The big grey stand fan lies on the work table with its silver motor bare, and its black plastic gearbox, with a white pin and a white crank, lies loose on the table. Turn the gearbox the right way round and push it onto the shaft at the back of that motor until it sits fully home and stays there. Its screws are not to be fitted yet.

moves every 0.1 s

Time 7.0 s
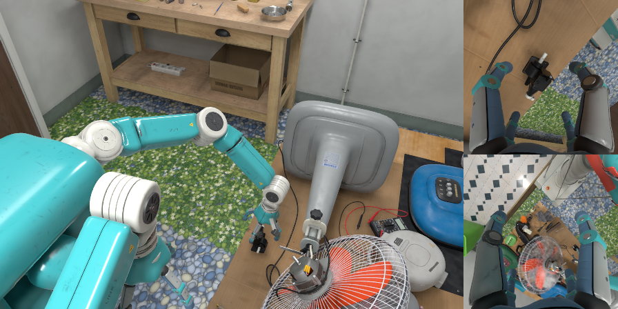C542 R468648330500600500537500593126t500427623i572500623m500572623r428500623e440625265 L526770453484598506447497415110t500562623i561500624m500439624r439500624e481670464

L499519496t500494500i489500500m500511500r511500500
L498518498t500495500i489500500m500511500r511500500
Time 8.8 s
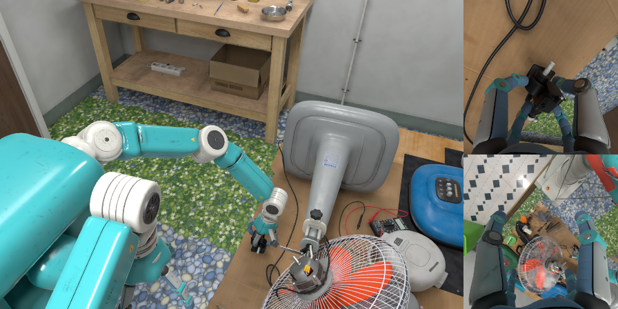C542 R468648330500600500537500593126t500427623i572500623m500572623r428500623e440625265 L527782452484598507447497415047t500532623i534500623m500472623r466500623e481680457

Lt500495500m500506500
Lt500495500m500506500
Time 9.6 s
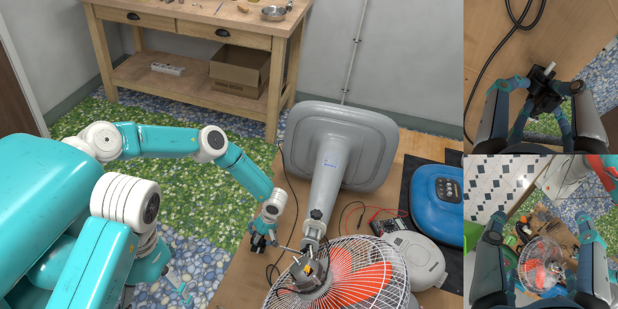C542 R468648330500600500537500593126t500427623i572500623m500572623r428500623e440625265 L527782452484598507447497415034t500526623i530500622m500478623r468500623e481680457

Lt500466477m500544461
Li457500471m500544462r546500469
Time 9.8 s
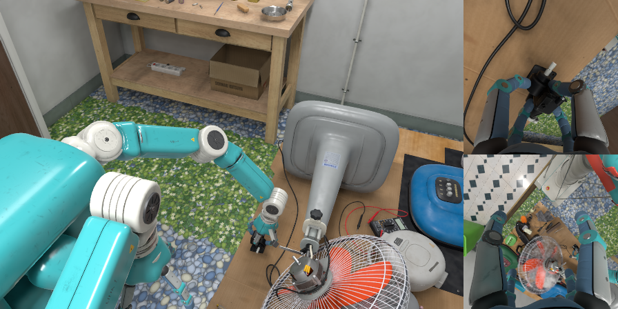C542 R468648330500600500537500593126t500427623i572500623m500572623r428500623e440625265 L527782452484598507447497415033t500525622i529500622m500478623r468500622e481680457

Li457500470
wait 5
L498498499
hold
hold
L498488499
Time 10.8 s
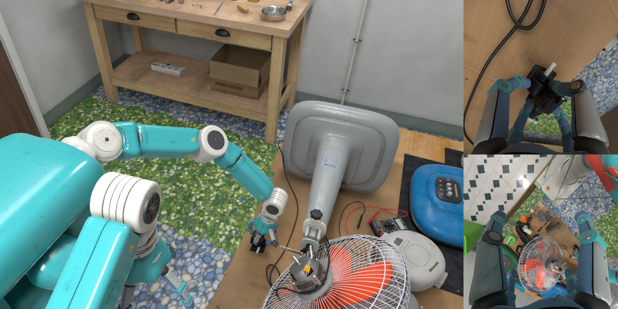C542 R468648330500600500537500593126t500427623i572500623m500572623r428500623e440625265 L527782452484598507448497415033t500525622i529500622m500478623r468500622e481680457

L499475499499500499500
L499462498497499495500
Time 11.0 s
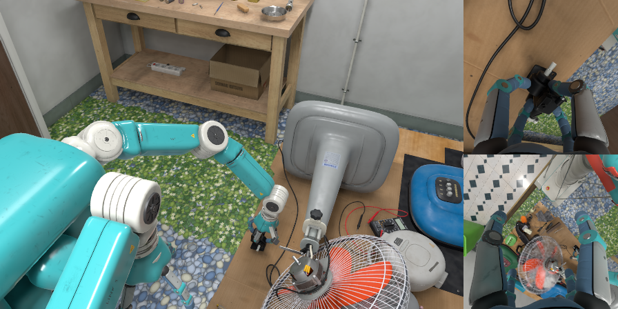C542 R468648330500600500537500593126t500427623i572500623m500572623r428500623e440625265 L527777452484599506447497415033t500525622i529500622m500478623r468500622e481676460

L498454494495498491500
L497450491493497488500
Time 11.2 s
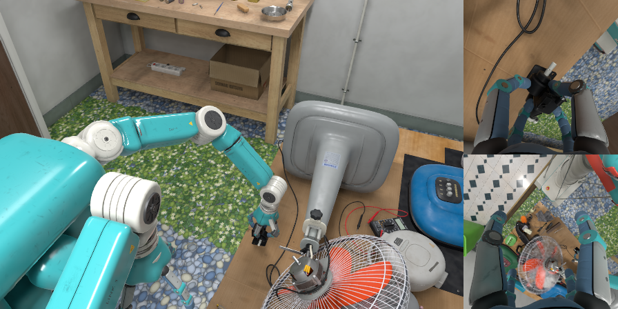C542 R468648330500600500537500593126t500427623i572500623m500572623r428500623e440625265 L527767451491600503448498414033t500525622i529500622m500478623r468500622e479667468

L497451486491497487500
L498453482491497487500
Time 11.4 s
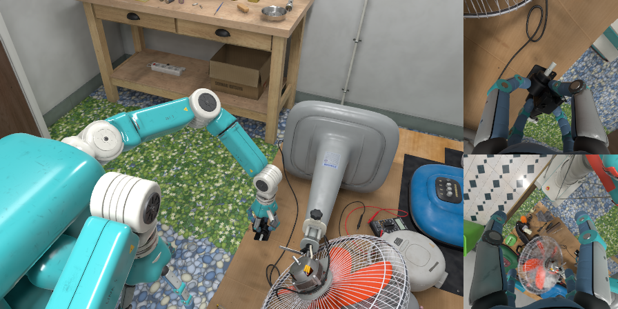C542 R468648330500600500537500593126t500427623i572500623m500572623r428500623e440625265 L527757449501600496450497413033t500525622i529500622m500478623r468500622e475658475

L498455478491497487500
L498457475490497487500
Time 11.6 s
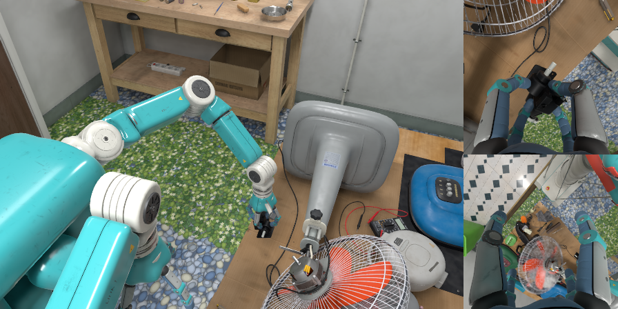C542 R468648330500600500537500593126t500427623i572500623m500572623r428500623e440625265 L527747444511599490452496412033t500525622i529500622m500478623r468500622e471651479

L499459473490497486500
L500461471490497486500
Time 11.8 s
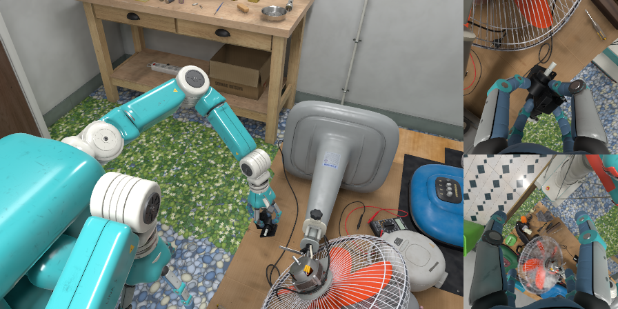C542 R468648330500600500537500593126t500427623i572500623m500572623r428500623e440625265 L528738438522596483453495412033t500525622i529500622m500478623r468500622e467645482

L501462470490497487500
L503464469490497488500
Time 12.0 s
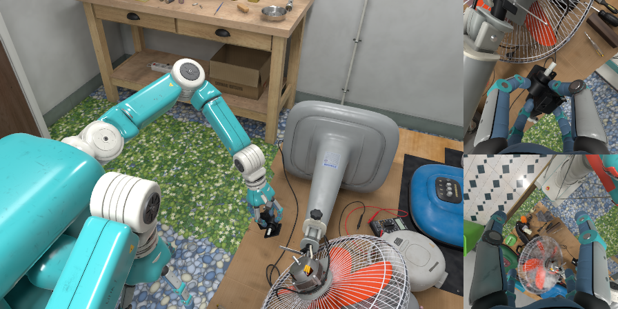C542 R468648330500600500537500593126t500427623i572500623m500572623r428500623e440625265 L529729432532592477455493411033t500525622i529500622m500478623r468500622e465641483

L506466469490497489500
L509470468492498490500
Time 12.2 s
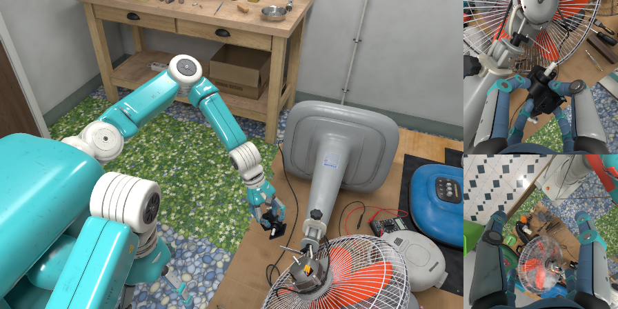C542 R468648330500600500537500593126t500427623i572500623m500572623r428500623e440625265 L530722426540587471456490411033t500525622i529500622m500478623r468500622e464639484

L511473468493498491500
L511478472495499494500
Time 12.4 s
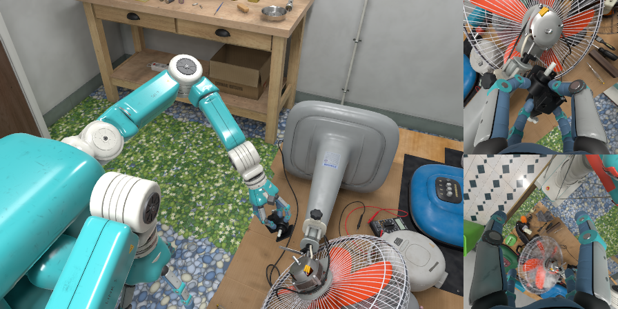C542 R468648330500600500537500593126t500427623i572500623m500572623r428500623e440625265 L533715419547582467457489411033t500525622i529500622m500478623r468500622e465640483

L509485478i457501470m499544462r546501469
L505493487i457501470m499544462r546501469
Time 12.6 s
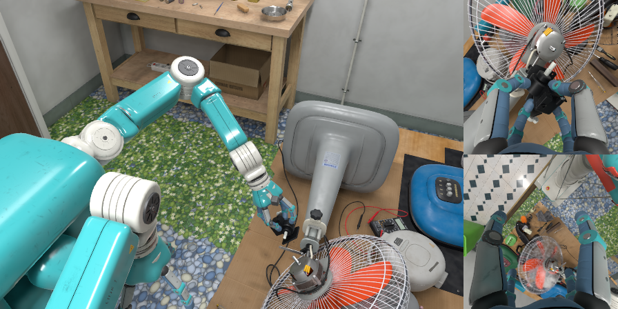C542 R468648330500600500537500593126t500427623i572500623m500572623r428500623e440625265 L536712415548580466457488411033t500525622i529500622m500478623r468500622e467640482

Li457501470m499544462r546501469
Li457501470m499544462r546501469
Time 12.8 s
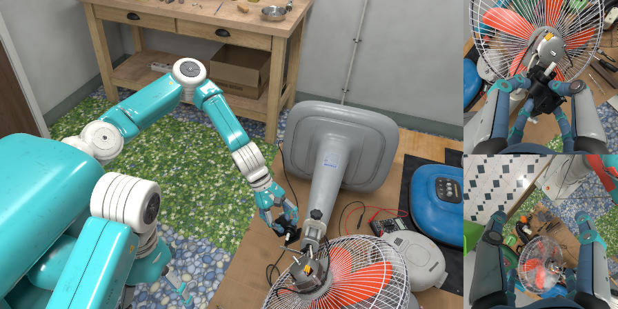C542 R468648330500600500537500593126t500427623i572500623m500572623r428500623e440625265 L537711414548581466457488411033t500525622i529500622m500478623r468500622e467641481

Lm499544462r546501469
Lm498544462r546501469
Lm498544462r546501469
L497501498i457501469m498544462r546501469
Li457501469m498544462r546501469
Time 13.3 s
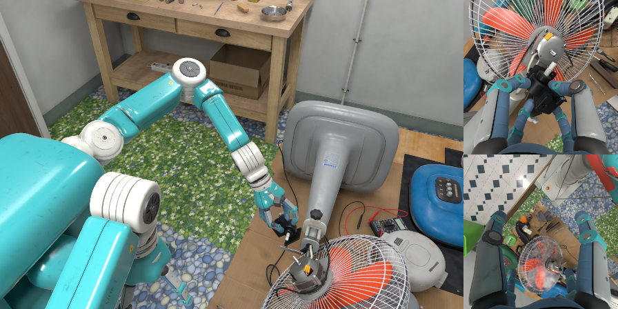C542 R468648330500600500537500593126t500427623i572500623m500572623r428500623e440625265 L537711414548581466457488411033t500525622i529500622m500478623r468500622e467641481

L497501497i457501469m498544462r546501469
Lm498544462r546501469
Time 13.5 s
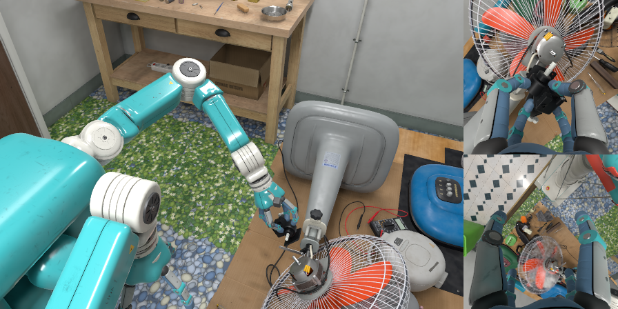C542 R468648330500600500537500593126t500427623i572500623m500572623r428500623e440625265 L537711414548581466457488411033t500525622i529500622m500478623r468500622e467641481

Li457501469m498544462r546501469
Li457501469m498544462r546501469
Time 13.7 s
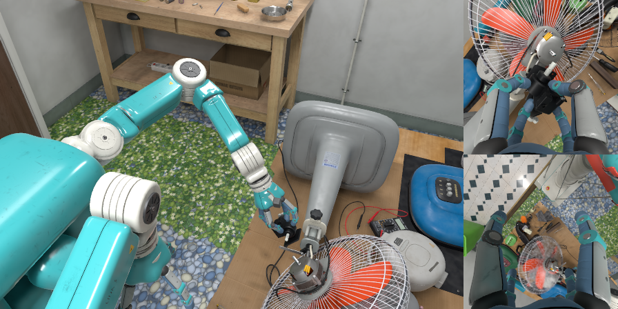C542 R468648330500600500537500593126t500427623i572500623m500572623r428500623e440625265 L536712413548581466457488411033t500525622i529500622m500478623r468500622e467641481

L496500494499500499500i457501469m498544462r546501469
L494500486i457501469m498544462r546501469
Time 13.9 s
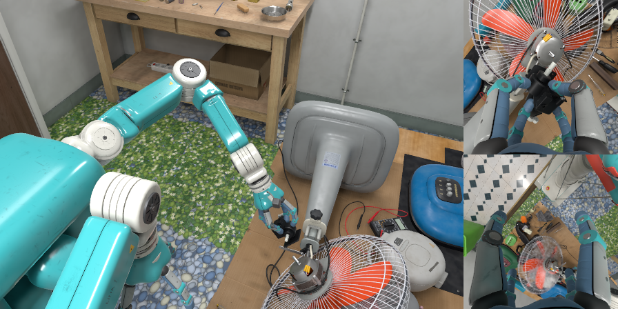C542 R468648330500600500537500593126t500427623i572500623m500572623r428500623e440625265 L536712412549580465457488411033t500525622i529500622m500478623r468500622e467641481

L493499478i457501469m498544462r546501469e505503497
L493499475499499500500i457501469m498544462r546501469e507504495
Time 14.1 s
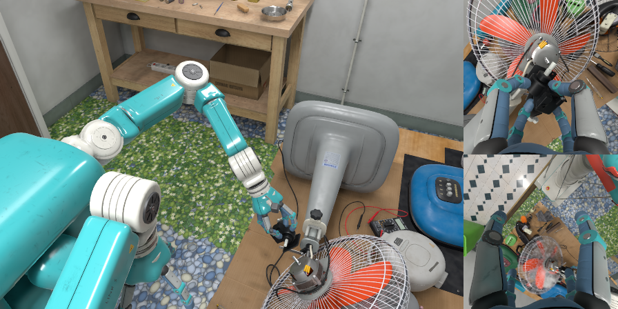C542 R468648330500600500537500593126t500427623i572500623m500572623r428500623e440624265 L535711407549580465457487411033t500525622i529500622m500478623r468500622e469642480

L493501476i457501469m498544462r546501469
L495504479i457501469m498544462r546501469
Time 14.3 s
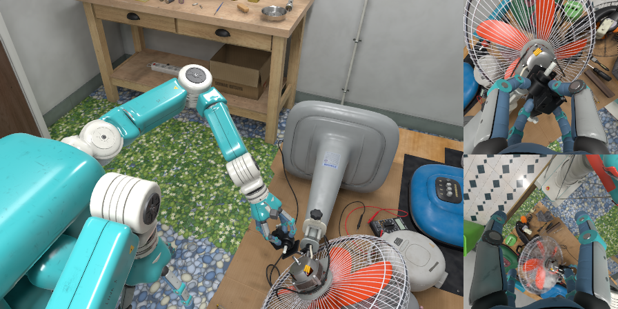C542 R468648330500600500537500593126t500427623i572500623m500572623r428500623e440625265 L534712403549579465457487411033t500525622i529500622m500478623r468500622e472644478

L499505484500500499500i457501469m498544462r546501469
L502506489i457501469m498544462r546501469
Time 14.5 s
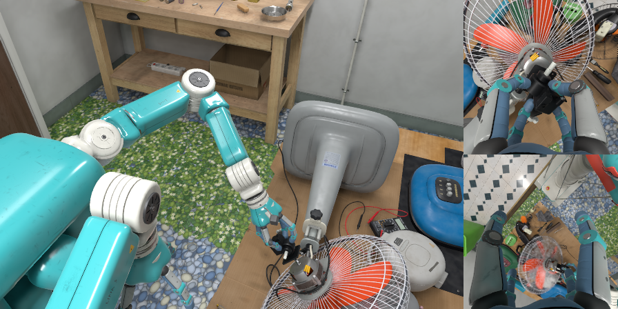C542 R468648330500600500537500593126t500427623i572500623m500572623r428500623e440624265 L534713400550579465457487411033t500525622i529500622m500478623r468500622e474646476

L504507494i457501469m498544462r546501469
L504507496i457501469m498544462r546501469
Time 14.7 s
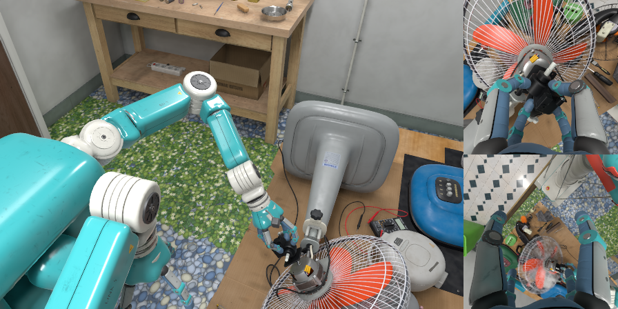C542 R467648330500600500537500593126t500427623i572500623m500572623r428500623e440624265 L535713399550579464457487411033t500525622i529500622m500478623r468500622e475648475

L503506497t500467478i457501470m498544463r546501469
L502506497i457501470m498544463r546501469
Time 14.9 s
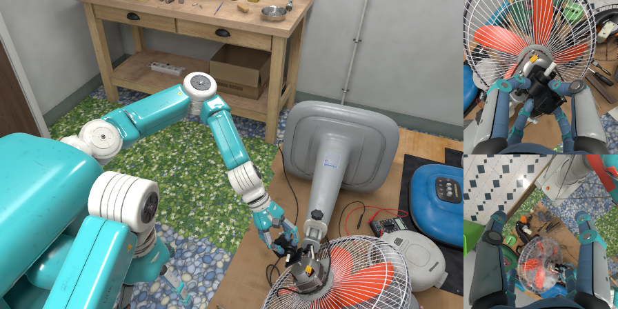C542 R467648330501600500537500593126t500427623i572500623m500572623r428500623e440624265 L536714399551579464457487411033t500525622i529500622m500478623r468500622e475648475

Li457501470m498544463r546501469
Li457501470m498544463r546501469
Li457501470m498544463r546501469
